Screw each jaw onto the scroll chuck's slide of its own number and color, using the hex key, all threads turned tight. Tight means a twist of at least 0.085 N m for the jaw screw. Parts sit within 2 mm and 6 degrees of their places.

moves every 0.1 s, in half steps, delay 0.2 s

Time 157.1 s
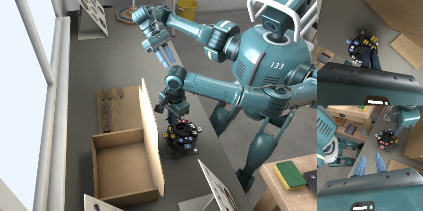C545 R512651457552570452432500427028e504644549 L513681408500600500445500584005e586633390

hold
L499502502502504501500
hold
hold
L499490502500494500500
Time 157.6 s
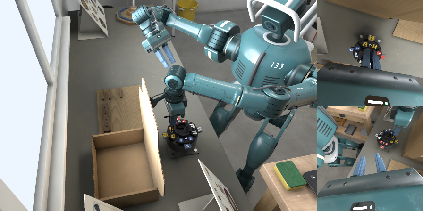C545 R512651457552570452432500427028e504644549 L513681408500600500477500597005e585633390

L499480502500486500500
L499482502502460501500
L501494498500430500500
L499500497500414500500
L500500500499408502500e502488501
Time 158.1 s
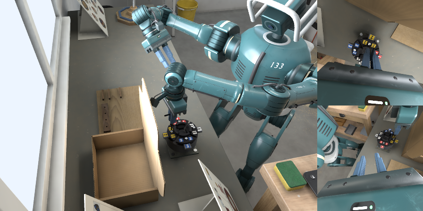C545 R512651457552570452432500427028e504644549 L513678409500600500456500590005e585632391

L500500500499406502500
L501500498500404500500
L501500498502404501500
L500500500500406500500
L501500498500404500500
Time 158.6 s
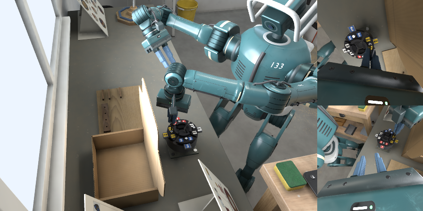C545 R512651457552570452432500427028e504644549 L513678408500600500403500523005e586630391

L500500500499404502500
L501498498499406502500
L502500501500412500500
L500500500500444500500
L500500500500482500500
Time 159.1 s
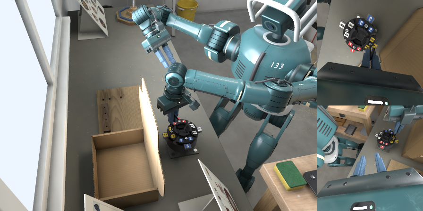C545 R512651457552570452432500427028e504644549 L513678408500600500416500445005e586628391

hold
L500500500500500500500
hold
L500506500
L500512500
L500514500
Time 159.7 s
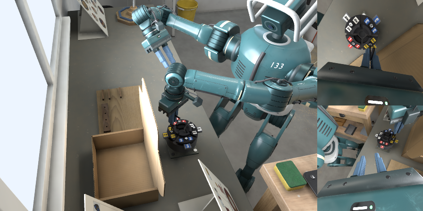C545 R512651457552570452432500427028e504644549 L513678408500600500432500426005e586628391

L500512500500506500500
L500508500500536500500
L500504500501570498500
L500502500501588498500
L500502500500594500500
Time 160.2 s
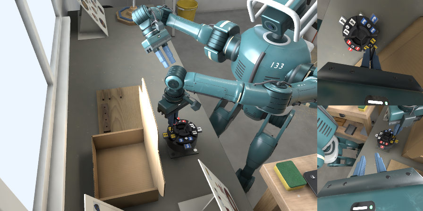C545 R512650457552570452432500427028e504644549 L513681408500600500420500440005e586629390

L500502500500596500500
L500502500501598498500
L500502500501596498500
L500502500500596500500
L500502500500598500500
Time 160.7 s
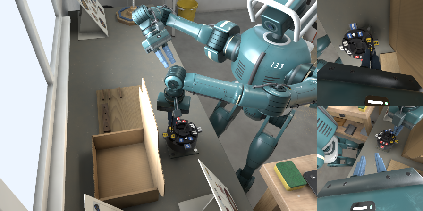C545 R512651457552570452432500427028e504644549 L513681408500600500401500517005e586632390

L500502500500596500500
L499502502500594500500
L499502502500590500500
L499502502500558500500
hold
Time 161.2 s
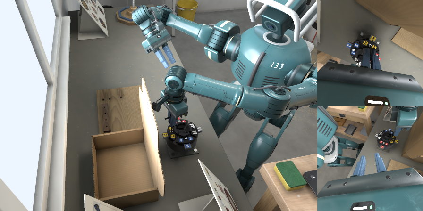C545 R512651457552570452432500427028e504644549 L513681408500600500461500592005e586633389

L500502500500502500500
hold
L500500500
L499490502500494500500
L499482502500486500500
L500484500500458500500
